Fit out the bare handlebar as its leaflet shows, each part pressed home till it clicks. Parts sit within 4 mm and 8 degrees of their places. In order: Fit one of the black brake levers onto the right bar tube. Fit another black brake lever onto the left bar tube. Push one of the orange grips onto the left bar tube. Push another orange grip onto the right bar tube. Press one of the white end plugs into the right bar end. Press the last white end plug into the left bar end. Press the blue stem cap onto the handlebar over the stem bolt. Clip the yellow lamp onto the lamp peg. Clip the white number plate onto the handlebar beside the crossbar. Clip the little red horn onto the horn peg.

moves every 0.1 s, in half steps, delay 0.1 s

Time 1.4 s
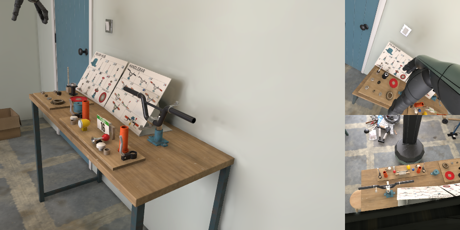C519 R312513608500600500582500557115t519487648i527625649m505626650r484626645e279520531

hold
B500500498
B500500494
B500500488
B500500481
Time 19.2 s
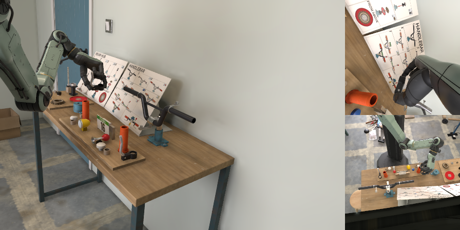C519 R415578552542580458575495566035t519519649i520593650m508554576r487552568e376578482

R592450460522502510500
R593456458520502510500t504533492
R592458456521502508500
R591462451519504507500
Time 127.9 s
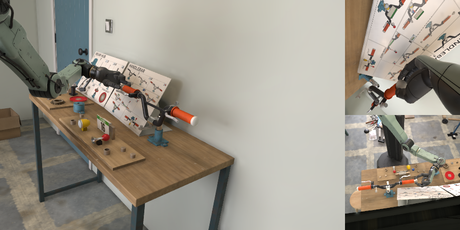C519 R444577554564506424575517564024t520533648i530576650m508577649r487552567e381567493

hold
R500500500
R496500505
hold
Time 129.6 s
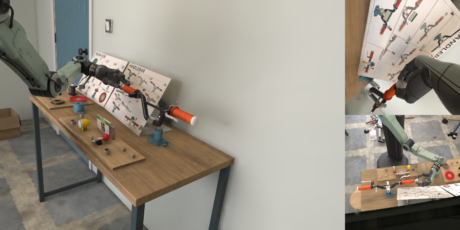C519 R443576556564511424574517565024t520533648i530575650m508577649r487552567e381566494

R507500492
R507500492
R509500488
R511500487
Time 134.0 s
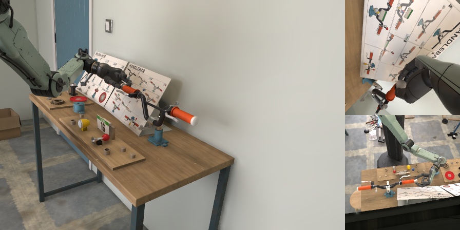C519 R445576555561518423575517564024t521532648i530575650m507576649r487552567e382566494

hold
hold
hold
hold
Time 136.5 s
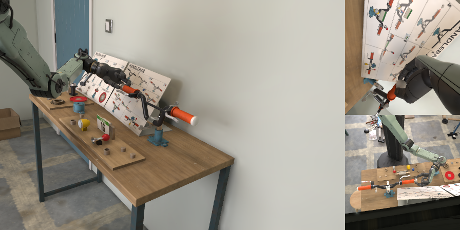C519 R444576554561520423575516564024t522533648i530576650m507576649r487552567e382567493

R500502500
R496502505
hold
R497500503500500500500
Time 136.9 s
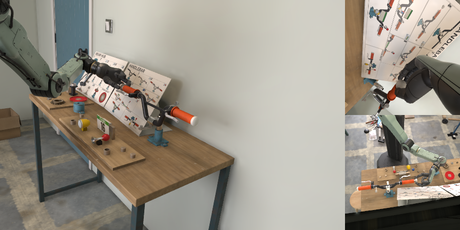C519 R444577554561519423575516564024t522533648i530576650m507576649r487552567e382566494

Rt502532489
hold
hold
hold
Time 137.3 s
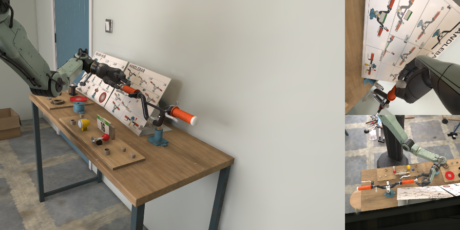C519 R443577555561519423575516564024t522533648i530576650m507576649r487552567e382566494

R497498503
R496498505
R499498502498498499500
R505498498498496499500
R508498495
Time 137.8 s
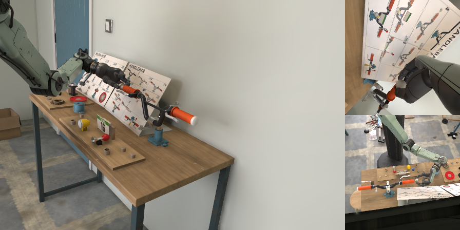C519 R443576556561519423575516564024t522533648i530576650m507576649r487552567e382565495

R507498492
R507500492t503532489m500485493
R508502490
R509500488
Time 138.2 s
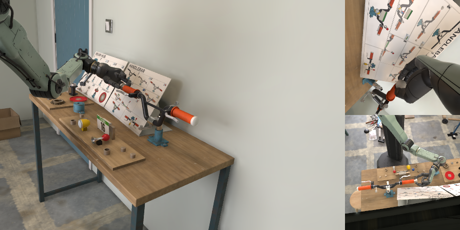C519 R444576555563519424574516565024t522533648i530576650m507576649r487552567e382567493

R511500487
R513500483
R516500480
R520500476
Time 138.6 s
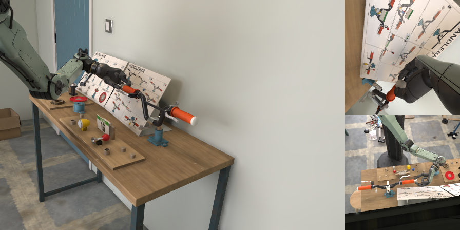C519 R445576554563519425574516566024t524533648i530576650m507575648r487552567e382568492

R523498472t499532489m500487496
R502498494500500500500 B500500500
R501498496
hold
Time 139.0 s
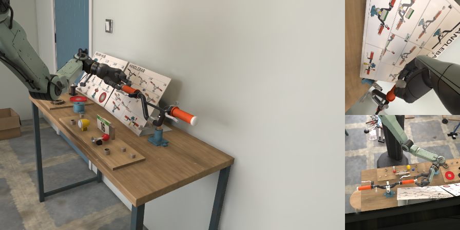C519 R444576554563518425574516566024t524532648i530576650m507575648r487552567e382568492

R507498494500502500500
hold
hold
R501500498500502500500
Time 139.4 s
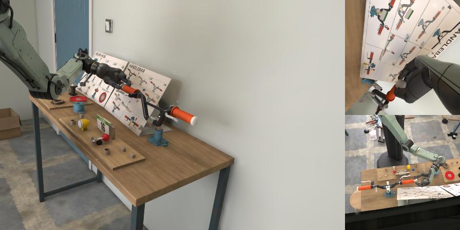C519 R445576554563518425574517566024t524532648i530576650m507575649r487552567e382568492

R497500503
R497500503t501532489m500486494
R497500503
hold
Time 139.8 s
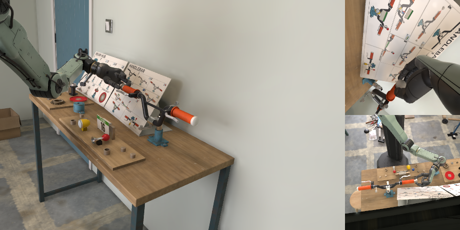C519 R444576555562518424574516565024t523532648i530576650m507575649r487552567e382567493

hold
hold
R500498500
R497498503
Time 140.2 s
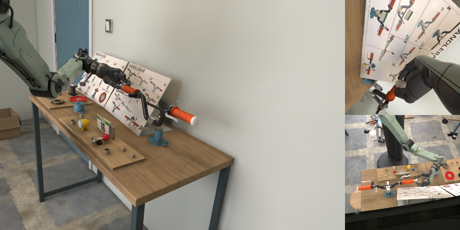C519 R444576555562518424574517565024t523532648i530576650m508575649r487552567e382567494

R496500505t502532489m499485493
R499498502501498503500
R505496498503498503500
R507498492
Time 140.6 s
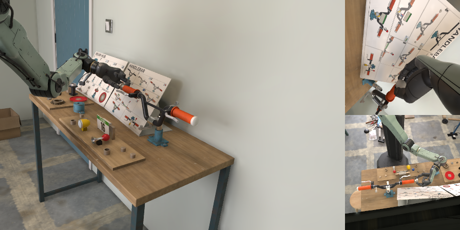C519 R443576556563519425573517566024t524532648i530576650m507575649r487552567e382566494

R508500490
R507500492
R507500492
R509500488
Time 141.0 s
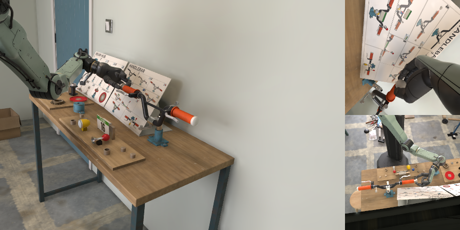C519 R445576554563520425573517566024t524532648i530576650m506574648r487552567e382568493

R512500485
R515498484
R519498479
R522498476
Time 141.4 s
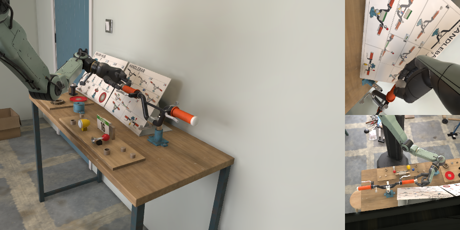C519 R445576554564520426573517567023t526532648i530576650m507574647r487552567e382569492

R523498472t498532489m501488497
R503498497 B500500500
R503498499500502500500
R501498498t500531489i498480494m500489496
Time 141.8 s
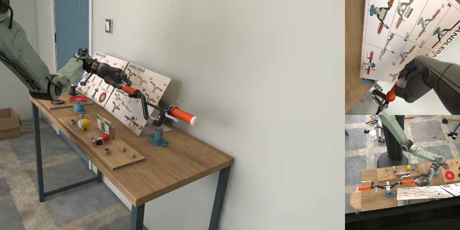C519 R445576554563520425573517566020t524534648i530576650m508571648r487552567e382569492

hold
R500502500
hold
R497498503t503532489m499488495
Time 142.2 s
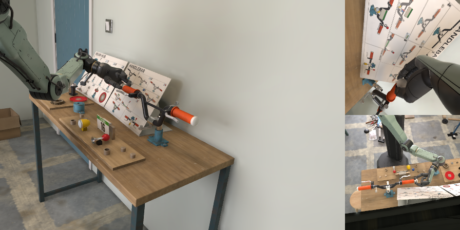C519 R445576554563520425573517566020t523534648i532575650m508571648r487552567e383568492

R493498508
R492500510
hold
Rt504531488i495481493m499488494
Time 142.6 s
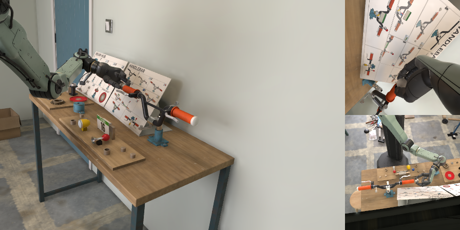C519 R444576555563520425573517566019t523535648i533575650m508571648r487552567e382567493

hold
hold
hold
R475504510512500507500
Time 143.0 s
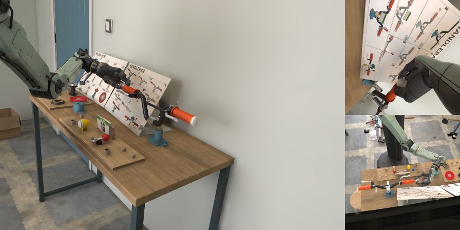C519 R444576555563520425573517566019t525535648i530576650m507570648r487552567e382567493

R451510518526500516500
R443512510535500522500
R445516498539500526500
R448518491541500526500t502531489i497479493m501490496
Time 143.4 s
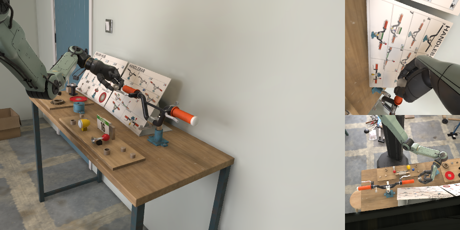C519 R434580558559543432571512569019t525535648i530576650m506570648r487552567e379568492

R449520487541500526500
R450522485541500528500
R449522483541502528500
R450522481538504529500
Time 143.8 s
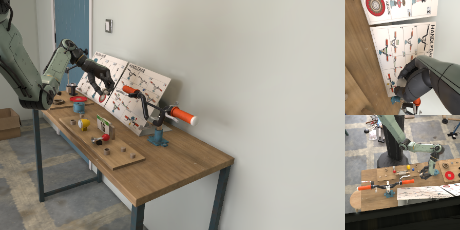C519 R422585556547574452569504573019t526535648i531576651m508570648r487552567e377576484

R451524482538502529500
R452526480540502530500
R453528478537504531500
R453528478537504533500
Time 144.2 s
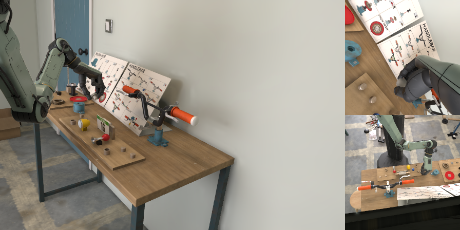C519 R411591553531592474569498572019t526535648i531576651m508570648r487552567e377584472

R453530478537504533500
R454530476537506533500
R454532474537506533500
R454534474536504535500
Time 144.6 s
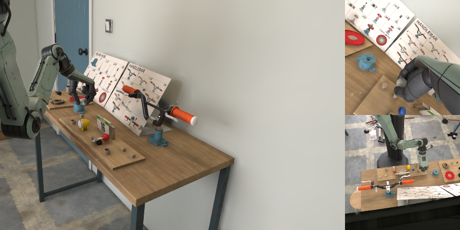C519 R397599549503600505573495568019t526535648i531576651m508570648r487552567e377592455

R455536477534504534500t503531489i497479492
R457536477534504534500
R461538479532504534500
R474540484523504524500
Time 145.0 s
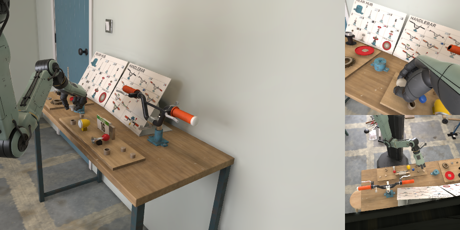C519 R386606545478593530576497565019t527535648i531575651m508570648r487552567e378598433

R488540491512502513500
R496528499
R500516500
R500506500
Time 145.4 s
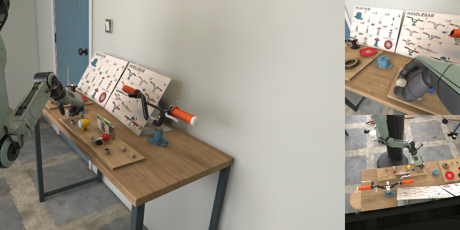C519 R383612544471588538577498564019t527535648i531575651m508570648r487552567e378599420

R500502500
hold
hold
R501502503
R503504503
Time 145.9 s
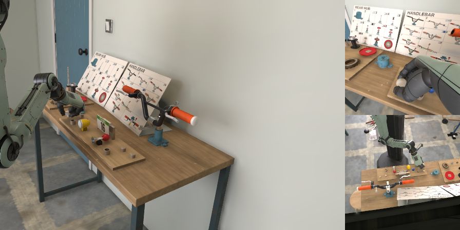C519 R383613544471588538577498564019t527535648i531575651m508570648r487552567e378599420

R507504505
R507504505
R507506505
R505506504
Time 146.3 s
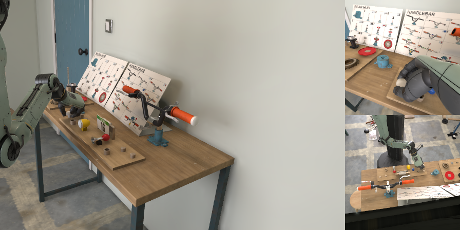C519 R384614545471588538577498564019t527535648i531575651m508570648r487552567e378599421

R503506503
R502506501
R502508501
R500508500
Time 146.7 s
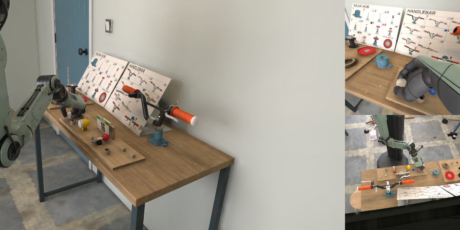C519 R385616545471588538577498564019t527535648i531575651m508570648r487552567e378599421

R500500500
hold
hold
hold
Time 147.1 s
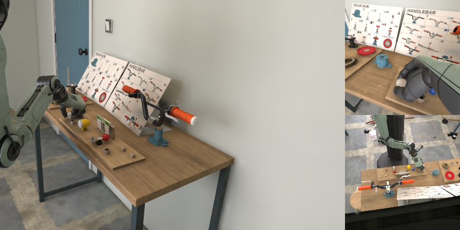C519 R385616545471588538577498564019t528534648i531575650m508569648r487552567e378599421

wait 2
Rt500529490m499492497
Rt500515496i498490497m500496498
Rt501500500i500500501m501500500
Rt501500500i500501500m501501500
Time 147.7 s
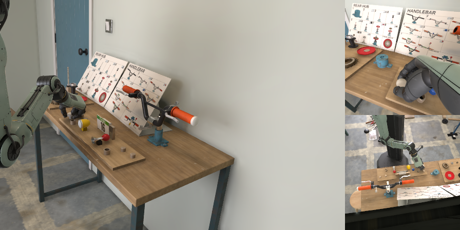C519 R385616545471588538577498564020t527534649i531576651m508570648r487552567e378599421

Rt500500499m500501500
Rt499500499i500500499m500502500
Rt499499499i500501499m500502500
Rt499496500i499506499m500508501r500499501
